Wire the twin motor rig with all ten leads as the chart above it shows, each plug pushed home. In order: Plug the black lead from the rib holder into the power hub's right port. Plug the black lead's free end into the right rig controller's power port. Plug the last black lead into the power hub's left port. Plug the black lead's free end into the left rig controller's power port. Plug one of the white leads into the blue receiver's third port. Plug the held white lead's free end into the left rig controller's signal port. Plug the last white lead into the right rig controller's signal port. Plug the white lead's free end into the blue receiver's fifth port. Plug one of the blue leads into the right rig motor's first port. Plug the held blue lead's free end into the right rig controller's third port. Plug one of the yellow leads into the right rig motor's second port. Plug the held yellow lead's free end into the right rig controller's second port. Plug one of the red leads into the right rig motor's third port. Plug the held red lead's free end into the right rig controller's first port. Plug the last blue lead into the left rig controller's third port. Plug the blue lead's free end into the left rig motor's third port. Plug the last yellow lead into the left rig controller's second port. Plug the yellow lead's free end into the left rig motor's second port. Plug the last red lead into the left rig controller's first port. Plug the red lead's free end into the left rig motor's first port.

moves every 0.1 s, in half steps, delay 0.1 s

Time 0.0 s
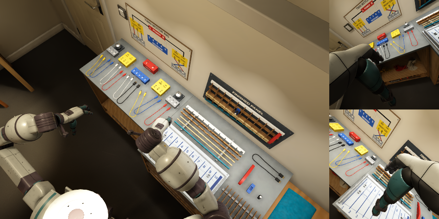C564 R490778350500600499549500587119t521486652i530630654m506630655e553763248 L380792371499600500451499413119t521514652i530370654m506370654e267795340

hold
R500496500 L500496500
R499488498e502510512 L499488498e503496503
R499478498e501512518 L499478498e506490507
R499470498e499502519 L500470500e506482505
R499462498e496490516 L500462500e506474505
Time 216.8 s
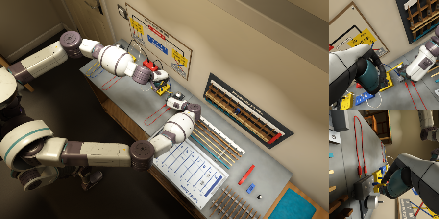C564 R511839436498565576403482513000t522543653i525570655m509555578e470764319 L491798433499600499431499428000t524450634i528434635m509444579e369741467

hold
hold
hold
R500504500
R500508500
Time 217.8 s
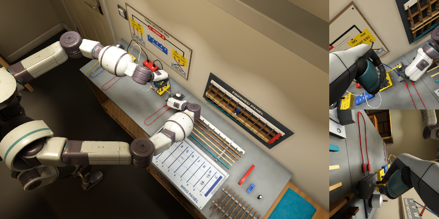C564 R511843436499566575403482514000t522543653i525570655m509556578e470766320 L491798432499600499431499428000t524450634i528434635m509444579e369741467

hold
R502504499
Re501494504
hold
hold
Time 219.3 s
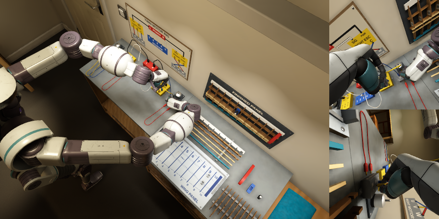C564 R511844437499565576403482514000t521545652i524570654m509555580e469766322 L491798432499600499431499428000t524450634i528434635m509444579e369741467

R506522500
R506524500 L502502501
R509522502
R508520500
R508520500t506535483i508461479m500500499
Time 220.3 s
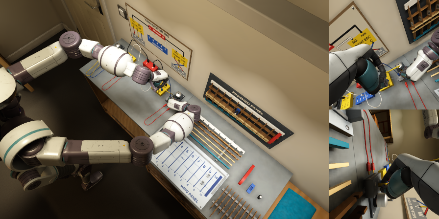C564 R511846436499565576403482514000t520546651i524570655m509555579e469767322 L491798432499600499431499428000t524450634i528434635m509444579e369741467

R500502500
hold
hold
hold
Rt503523492i504475490
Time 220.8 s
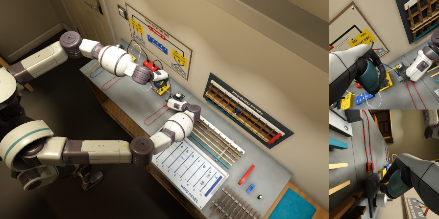C564 R511846437499566575403482514000t520546652i525570655m509555579e469767322 L491798432499600499431499428000t524450634i528434635m509444579e369741467

Rt501504499i501496499
Rt499499500i497500500
Rt500499500i493502500
Ri497501499
Rt501499499i499501499
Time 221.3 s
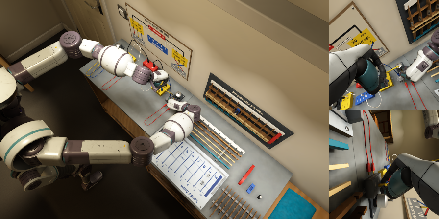C564 R511846436499566575403482514000t519544652i525573655m509555579e469767322 L491798432499600499431499428000t524450634i528434635m509444579e369741467

Rt502496499i499503499
Rt502491500i498508499m500500502
Rt502490502i498509500m500499509
Rt501494502m500499507
R498496494m500497507
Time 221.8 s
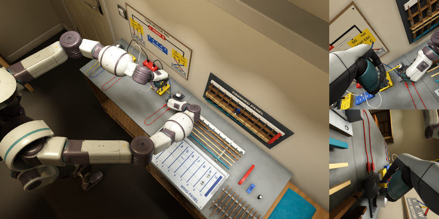C564 R511846437499566575403482514013t521535652i523581654m509554584e469767322 L491798432499600499431499428000t524450634i528434635m509444579e369741467

R497486482m500498505
R493474469502504499500m500499504
R482462460502512501500i500499500
R469456459505520503500m500501502
R459460468508528506500
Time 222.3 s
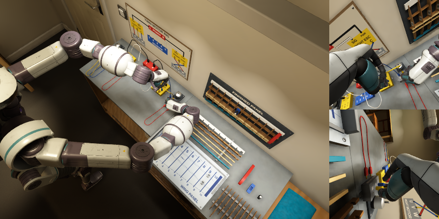C564 R509840430504565576404482520013t521534653i523583655m509553590e470761304 L491798432499600499431498428000t524450634i528434635m509444579e369741467

R454466480509534508500m500501502
R452470485509536508500m500501502e478482400
R452470487510538505500
R452470487510538505500
R448472495510534505500
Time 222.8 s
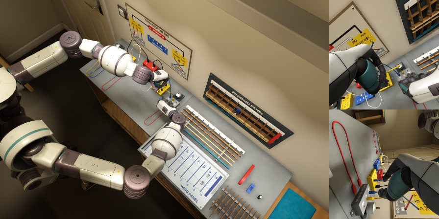C564 R498831425526560576416475548014t521534653i523582655m509554593e464757278 L491798432499600499431499428000t524450634i528434635m509444579e369741467

R440470510510532505500
R431474529507524504500
R432480552503512503500
R449490567501504502500
R489502562
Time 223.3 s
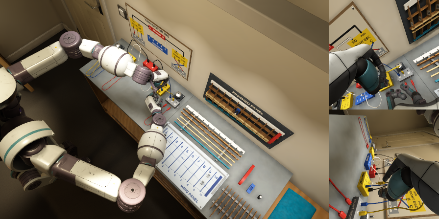C564 R482824432539558572429469564014t521534653i523582655m509554593e463759275 L491798432499600499431499428000t524450634i528434635m509444579e369741467

R520512544
R528512529
R518508520
hold
R501500502
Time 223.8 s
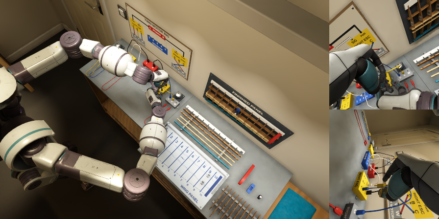C564 R485826442539558572429469564014t521534653i523582655m509554593e465761283 L491798432499600499431499428000t524450634i528434635m509444579e369741467

R500500500
hold
Rt500503500i500498500
Rt500505500i500496500
R502500499t500505500
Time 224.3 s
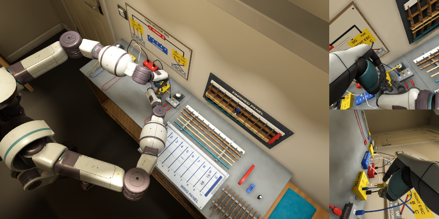C564 R485826442539558572429469564012t521535653i523581655m509554593e465761283 L491798432499600499431499428000t524450634i528434635m509444579e369741467

Rt500505500i501496500
Rt500504500i501496500
Rt500504500i501496500
Rt500504500i500496500
Rt500504500i500496500
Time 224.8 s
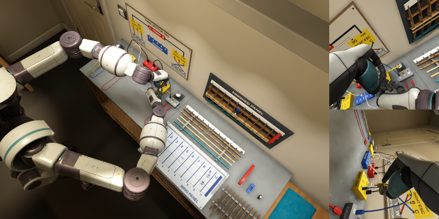C564 R486826442539558572429469564002t522542653i524575655m509554593e465761283 L491798432499600499431499428000t524450634i528434635m509444579e369741467

Rt500505500i500496500
Rt500503499i500498499m500500499
Rt500506498i501494498m500500497
Rt501510496i502490496m500499496
Rm500500496
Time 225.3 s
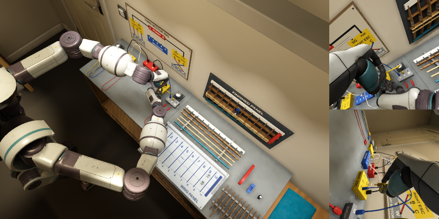C564 R486826442539558572429469564000t521544653i524573655m509554591e465761283 L491798432499600499431499428000t524450634i528434635m509444579e369741467

Rt501510497m500500496
Ri501491498m500500496
Rm500500496
Rm500500496
hold
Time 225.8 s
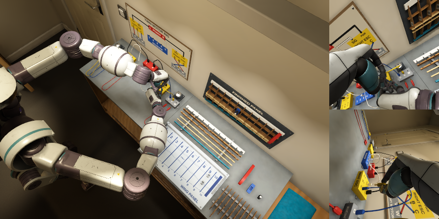C564 R486826442539558572429469564000t521545653i524572655m509554585e465761283 L491798432499600499431499428000t524450634i528434635m509444579e369741467

Rm500500496
hold
hold
Rm500501498 Lt502487492i502512493
Lt501494495i501504496m500501504
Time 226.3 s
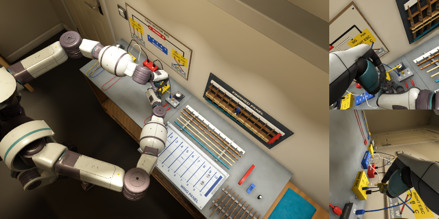C564 R486826442539558572429469564000t521544653i524572655m509554580e465761283 L491798432499600499431499428000t524450634i528434635m509444579e369741467

Lt499505498i498494499m500502509
Lt497510499i495489500m499500510
Lt499512500i497488501m499500508
Lt499508501i497493501m500500506
Li498498500
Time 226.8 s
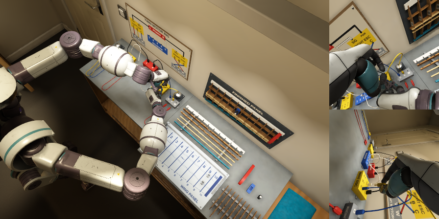C564 R486826442539558572429469564000t521544653i524572655m509555579e465761283 L491798432499600499431499428005t525460633i527423635m508445590e369741467

Lm500500502
hold
Lt500499500
L498494501
L497478503
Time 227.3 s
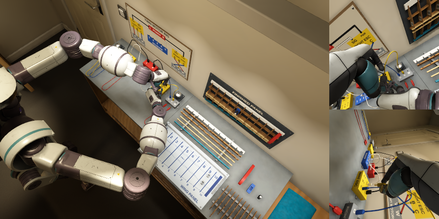C564 R486826442539558572429469564000t521544653i524572655m509555579e465761283 L491798432499600499431499428007t524461633i526422635m508446593e369741467

R497500503500504500500 L492460507
R490504507498512499500 L484446509500504500500e484466517
R483508513494522500500 L469440514500512500500
R479508519492530500500 L448448515500524500500
R478506523492532500500 L435462521500532500500
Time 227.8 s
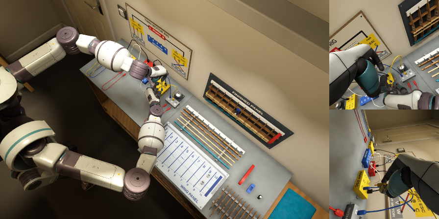C564 R484827443547560565437471572000t521544653i524572655m509555579e466762285 L486786434500600499426499432006t524461633i526422635m508446593e362734474

R478508523491534498500 L430476523499536502500
R478510523491534498500e504526534 L429480521499538502500e425496564
R480512525492534500500 L430480519498538501500e424496560
R481512529492534500500 L432480516498538501500e423502556
R484512536489534499500 L430482519499538502500e424508552
